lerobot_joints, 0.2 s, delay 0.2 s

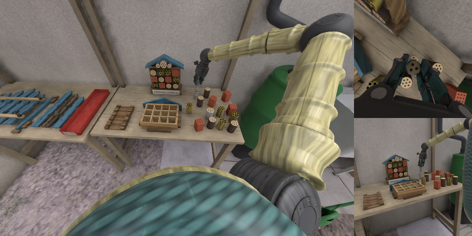R joints 133 57 26 93 -78 -50 32, 805 -566 200, 29 -5 -95, -14 -99 1, 31. Torso joints 711. Head -26 49. Camera 120 -47 736, 58 -28 -76, -44 -90 -1
{"j1.pos": 133.4, "j2.pos": 57.0, "j3.pos": 25.5, "j4.pos": 93.2, "j5.pos": -78.1, "j6.pos": -49.9, "j7.pos": 31.9, "grip.pos": 28, "t1.pos": 710.7, "pan.pos": -26.1, "tilt.pos": 49.5}

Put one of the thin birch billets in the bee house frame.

{"j1.pos": 130.9, "j2.pos": 49.5, "j3.pos": 27.0, "j4.pos": 96.7, "j5.pos": -79.6, "j6.pos": -48.2, "j7.pos": 48.7, "grip.pos": 19, "t1.pos": 711.0, "pan.pos": -26.0, "tilt.pos": 49.5}
